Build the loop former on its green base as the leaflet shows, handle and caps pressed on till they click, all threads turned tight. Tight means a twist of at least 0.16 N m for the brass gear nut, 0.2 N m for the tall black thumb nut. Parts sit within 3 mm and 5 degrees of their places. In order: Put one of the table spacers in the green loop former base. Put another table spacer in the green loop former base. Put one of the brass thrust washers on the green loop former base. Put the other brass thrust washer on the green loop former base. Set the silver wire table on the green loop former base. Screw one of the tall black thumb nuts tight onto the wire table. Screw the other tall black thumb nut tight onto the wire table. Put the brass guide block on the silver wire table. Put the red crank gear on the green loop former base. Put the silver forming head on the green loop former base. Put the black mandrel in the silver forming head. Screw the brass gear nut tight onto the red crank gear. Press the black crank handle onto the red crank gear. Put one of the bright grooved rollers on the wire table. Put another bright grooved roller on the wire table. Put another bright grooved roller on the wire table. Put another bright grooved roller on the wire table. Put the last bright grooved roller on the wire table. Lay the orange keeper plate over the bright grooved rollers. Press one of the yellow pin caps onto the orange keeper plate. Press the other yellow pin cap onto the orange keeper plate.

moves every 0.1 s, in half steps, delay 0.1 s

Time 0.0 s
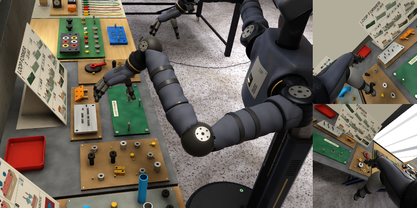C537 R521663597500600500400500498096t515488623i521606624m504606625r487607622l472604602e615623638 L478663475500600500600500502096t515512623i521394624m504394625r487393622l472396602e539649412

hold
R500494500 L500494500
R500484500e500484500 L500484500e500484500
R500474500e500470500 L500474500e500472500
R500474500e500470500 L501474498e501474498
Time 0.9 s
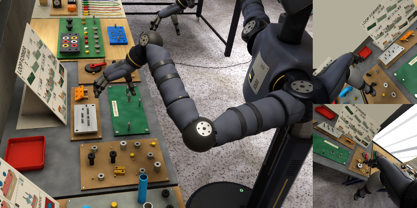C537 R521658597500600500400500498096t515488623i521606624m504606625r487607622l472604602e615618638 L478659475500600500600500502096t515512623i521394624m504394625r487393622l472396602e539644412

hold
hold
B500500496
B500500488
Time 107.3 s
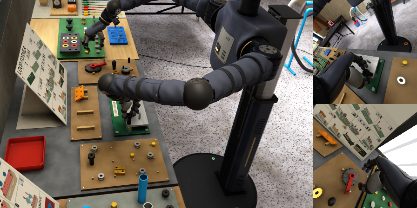C537 R436694614500600500407500463041t515518624i524575625m506575625r490540566l479539560e523633670 L488702498501600500456500410029t515476624i524431625m507431625r490460564l479460557e540635446

L501500498501390503500r500500502l500500502e575472436
L500498500501400503500
L500498500501410503500e545452471
L499498502501428503500
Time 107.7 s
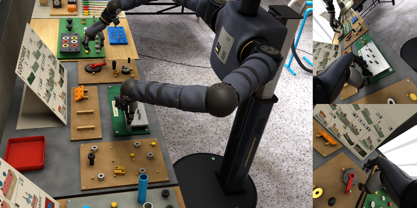C537 R437693614500600500407500463041t515518624i524575625m506575625r490540566l479539560e523633670 L489702498501600499531499405029t515476624i523431625m507431625r490460566l478460559e554630433

L500498500501446503500
L500500500500454500500
L500500500500458500500e494438519
L502500501500458500500e490440524
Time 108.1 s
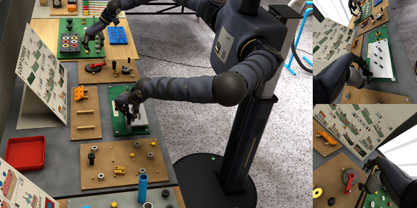C537 R437694614500600500407500463041t515518624i524575625m506575625r490540566l479539560e523632670 L488702498500600500566500425029t515476624i523431625m507431625r490460566l478460559e557620432

L502498501500458500500e496464514
L501500503500456500500e504502495
L500500500500454500500e506536485
L499500497500454500500e509552480
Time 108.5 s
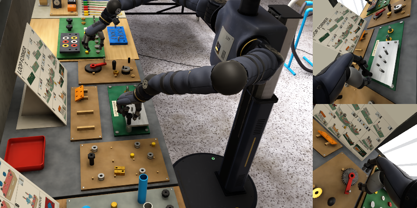C537 R437694614500600500407500463041t515518624i524575625m506575625r490540566l479539560e523632670 L489702498501600500586500448029t515476624i523431625m507431625r490460566l478460559e556613434

L499500497500454500500e504554485
L500500500500438500500e491554496
L499498502499414502500
L497498501499396502500
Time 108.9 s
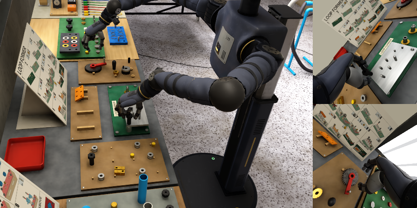C537 R437693614500600500407500463041t515518624i524575625m506575625r490540566l479539560e523632670 L489702498501600500599499488029t515476624i523431625m507431625r490460566l478460559e557624431

L497500501500390500500e427514558
L499502502498388499500
L501500503498388499500e422506580
L502500501498388499500e431506579
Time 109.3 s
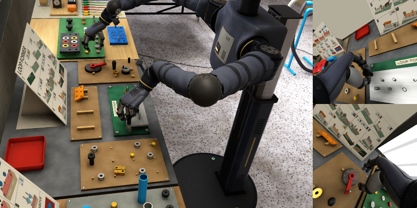C537 R437694614500600500407500463041t515518624i524575625m506575625r490540566l479539560e523633670 L488701498500600501578500563029t515476624i523431625m507431625r490460566l478460559e544628442

L502500501499390497500e441512577
L504504502499390497500e449492578
L502502501499390497500e458464578
L499498502498416499500e475468554
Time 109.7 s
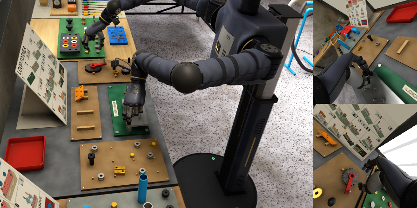C537 R437694614500600500407500463041t515518624i524575625m506575625r490540566l479539560e523632670 L489702498500600500508500600029t515476624i523431625m507431625r490460566l478460559e532629457

L499494502500460500500
L503500499501490498500
hold
Li500499500
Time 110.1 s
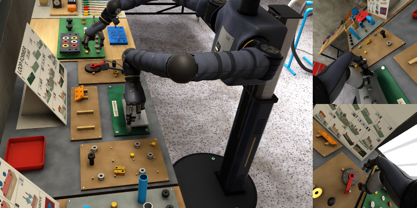C537 R437693614500600500407500463041t515518624i524575625m506575625r490540566l479539560e523632670 L489701498500600500480500598029t515476624i523431625m507431625r490460566l478460559e528625464

L499500502500502500500t500496500i500508500m500505500
L499500502500504500500
L500498500500506500500i500504500
L501498498500508500500t500497500i500499500m499500500
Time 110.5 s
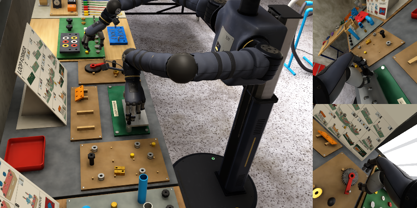C537 R436694614500600500407500463041t515518624i524575625m506575625r490540566l479539560e523632670 L489701498500600500482500598022t515472624i524436625m507435625r490460566l478460559e528625464

L500500500500520500500i500498500
L500500500500540500500t500494499i499505499m500504499r500500499
L500500500500566500500t501482494i499511497m500510496r500500497l501500498
L501500498500592500500t502472489i498516495m499515494e528470460
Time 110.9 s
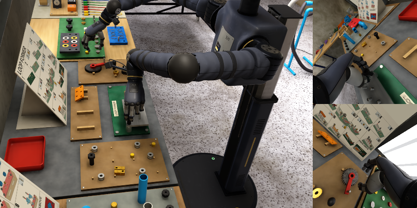C537 R436694614500600500407500463041t515518624i524575625m506575625r490540566l479539560e523632670 L488701498500600500504500600019t516470624i523436625m506436625r490460566l478460559e529624463

L501500498500606500500t502471488i498515495m499514494r500500497l501500497
L500498500500610500500t502471488i498515495m500514494r500500497e549470436
L500498500502610501500r500500497l500500498
L500498500502610501500m500514494r500500497l500500498e566486428
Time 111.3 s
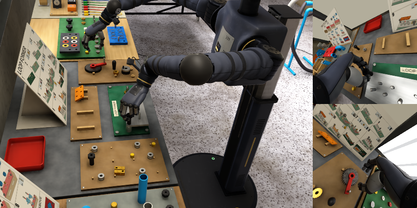C537 R437693614500600500407500463041t515518624i524575625m506575625r490540566l479539560e523632670 L489702498501600500573500569016t516469624i524438625m506438625r490460562l479460556e537618452

L500500500500610500500t502472488r500500497l500500498
L500500500500608500500t502474490i497513496m499513495l500499498e573512431
L500500500502598501500t502477491i497512496m499512495r500499497l500499498
L500500500502584501500t501478492m499511495l500499498
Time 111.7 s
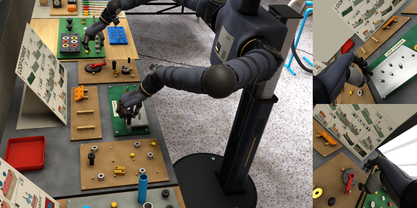C537 R437694614500600500407500463041t515518624i524575625m506575625r490540566l479539560e523632670 L489702498501600499600499496016t516469624i524438625m506438625r490460559l479460553e551617437

L502502501501574498500t501479492i498511496l500499498e516468498
L501502503501566498500t500480493m500510496r500499499
L501500503500554500500
L500500500502546501500t501478492r499498499e499494502
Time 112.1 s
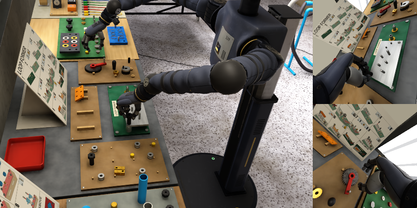C537 R436694614500600500407500463041t515518624i524575625m506575625r490540566l479539560e523632670 L489702498501600500585499447016t516469624i524438625m506438625r490459557l478459551e556612435

L500500500500542500500e508536482
L500500500500542500500
L500500500500544500500t502477491m500511495
L502500501500556500500i498511496
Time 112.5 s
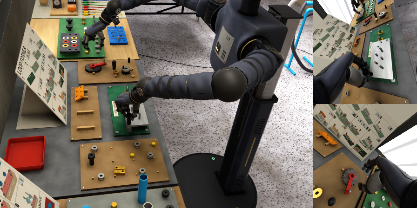C537 R437693614500600500407500463041t515518624i524575625m506575625r490540566l479539560e523632670 L488702498500600500565500424016t516469624i524438625m506438625r490457556l478458551e557617433

L501500503500568500500
L502500501502576501500t502476491i498512496e473552512
L502500501500590500500
L501500503500604500500t502474490m499512495
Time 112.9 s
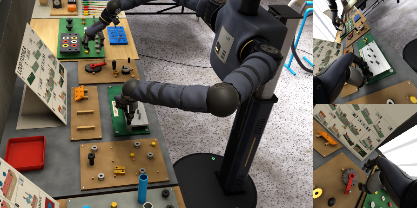C537 R436693614500600500407500463041t515518624i524575625m506575625r490540566l479539560e523632670 L488702498500600500520500402016t516469624i524438625m506438625r490457556l478458551e555629432

L501500503500612500500e428526562
L502500501500612500500
L502500501498612499500t502475491e429508580
L502500501498612499500e436500584
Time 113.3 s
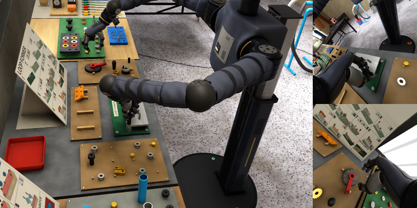C537 R436694614500600500407500463041t515518624i524575625m506575625r490540566l479539560e523632670 L488702498500600501443501418016t516470624i524439625m506438625r490457556l478458551e541635444

L502500501498612499500t501476491m500510496
L502500501497612501500e453490574
L502500501497612501500
L502500501497606501500t500477492i498511497m500509497e474480550
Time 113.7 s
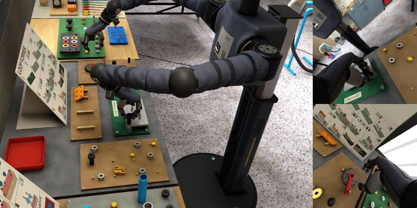C537 R436694614500600500407500463041t515518624i524575625m506575625r490540566l479539560e523632670 L488702498500600502401500485016t517470624i524439625m506439625r490457556l478458551e530635460

L502498501496568500500
Lt499478492i497511496m500508496
Lt499479493i497510496
Lt499481494i498509497m500507497
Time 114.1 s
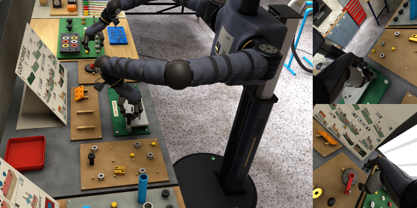C537 R436694614500600500407500463041t515518624i524575625m506575625r490540566l479539560e523632670 L488702498501600501403501525016t517470624i524438625m506439625r490457556l478458551e527633467

Lt499485496i499507498m500505498
L502500501499496502500t500495499i500502500m500502500
L500500500499486502500t500501500i500499500m500499500
L500500500499468502500t500502500i500498500m500498500
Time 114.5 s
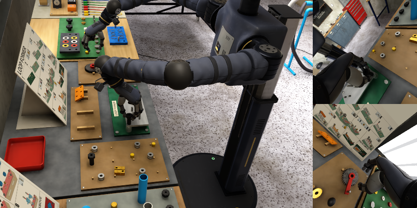C537 R436694614500600500407500463041t515518624i524575625m506575625r490540566l479539560e523632670 L489702498501600501403501523018t518471624i524438626m506438625r490457556l478458551e527633467

L500500500497448501500t500503500i500497500m500497500
L501500498497422501500t500503500i500496500m500496500
L500502496499400502500t499503500i500495500m500495500r500500503l500501501e528506445
L500502496499390502500t498502500m500496500r500501504l501502505
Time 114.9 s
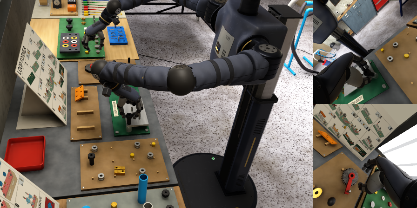C537 R436694614500600500407500463041t515518624i524575625m506575625r490540566l479539560e523632670 L489702498500600500403500478026t517475624i524434626m506434625r490457556l478458551e529635463

L500498496500388500500t498500500r500502507l500501504e548500425
L501498498502388501500r500501504l500501503
L501500498499388502500r500499503l500500502e570492417
L503500499499388502500r500500502
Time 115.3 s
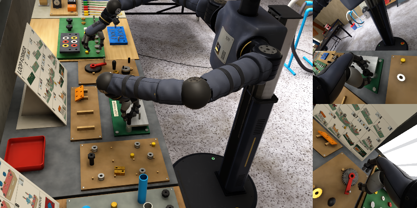C537 R436693614500600500407500463041t515518624i524575625m506575625r490540566l479539560e523633670 L488702498500600500449500414030t515476624i524431626m506431625r490459562l478460556e538635447

L501500498501390503500r500500502l501500502e574476434
L501500498501398503500
L500498500501404503500r500500502l500500502e553456464
L500498500501418503500l500500502
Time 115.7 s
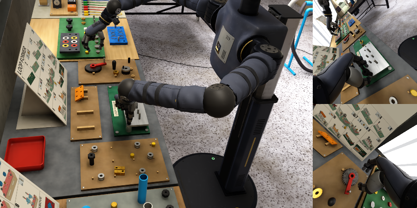C537 R437693614500600500407500463041t515518624i524575625m506575625r490540566l479539560e523632670 L488702498501600499524499403029t515476624i524431626m506431625r490459564l479460558e552631434

L499498502501438503500r500501501
L501500503500452500500e504448506
L502500501500458500500
L501498498500458500500
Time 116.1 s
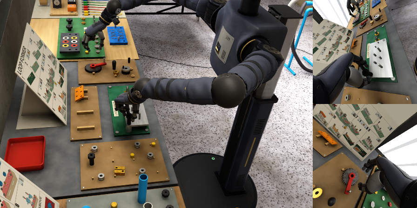C537 R437693614500600500407500463041t515518624i524575625m506575625r490540566l479539560e523632670 L488702498500600500564500423029t515476624i524431626m506431625r490460566l478460559e557621432

L502498501500456500500e496456515
L502500501500454500500e502492501
L500500500500454500500e509532484
L498500499500452500500e509552480
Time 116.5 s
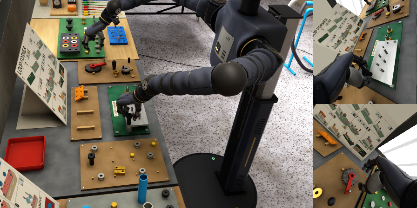C537 R437694614500600500407500463041t515518624i524575625m506575625r490540566l479539560e523632670 L489702498501600500585499447029t515476624i524431626m506431625r490460566l478460559e556613434

L498500499500452500500e504554485
L498500499500438500500e494556493
L500500500499414502500
L499500502499398502500
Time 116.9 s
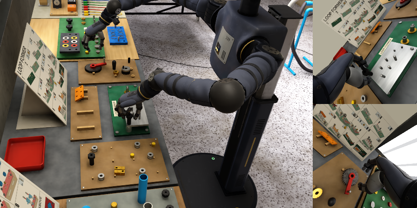C537 R437693614500600500407500463041t515518624i524575625m506575625r490540566l479539560e523633670 L489702498501600500599499486029t515476624i524431626m506431625r490460566l478460559e557624431

L499498502499392502500e427514558
L499500502500390500500
L499500502498388499500e424506576
Re499498497 L502502501499388497500e428506582
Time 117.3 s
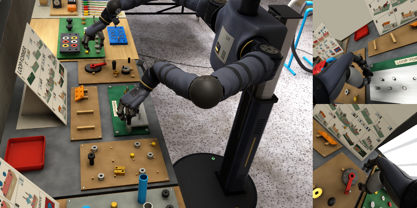C537 R437694614500600500407500463041t515518624i524575625m506575625r490540566l479539560e523632670 L488702498499600501579500561029t515476624i524431626m506431625r490460566l478460560e545629441

L502500501499388497500e442512575
Re500496500 L501500503499388497500e447494577
L502502501499390497500e455460579
L499498502498414499500e468454565
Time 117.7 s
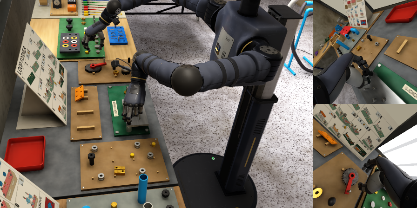C537 R436693614500600500407500463041t515518624i524575625m506575625r490540566l479539560e523633670 L488702498500600501510499600029t515476624i524431626m506431625r490460566l478460560e532631456

L502498501498456499500
hold
L501500498
hold
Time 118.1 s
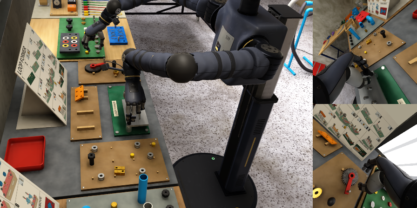C537 R437694614500600500407500463041t515518624i524575625m506575625r490540566l479539560e523632670 L489702498500600499480500598029t515476624i524431626m506431625r490460566l478460560e528625465

Lt500495500i500506500m500505500
L502500501
Lt500495500i500506500m500505500
Lt500496500i500504500m500505500
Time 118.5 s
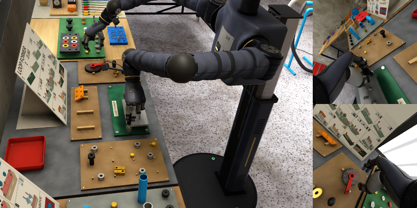C537 R436694614500600500407500463041t515518624i524575625m506575625r490540566l479539560e523632670 L489702498500600500481500598021t515472624i524435626m506435625r490460566l478460560e528625465

Lt500501500i499501500m500505500
Lt500494499i499505499m500503499
Lt502479493i498511496m499508496r500500498l501500498
Lt503471489i498515495m499511494r500500497
Lt502473490l501500497
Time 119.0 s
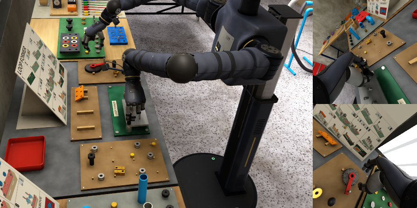C537 R436694614500600500407500463041t515518624i524575625m506575625r490540566l479539560e523632670 L489702498500600500481500598017t516470624i524437626m506438625r490460565l479460559e528625464

Lt502473490i497515495m500512495r500500497
L502500501502512501500i497516495r500500497l501500498
L500500500502534501500t502472489l500500498
L501500498500562500500i497517494m499513494r500500497l500500498e517474477
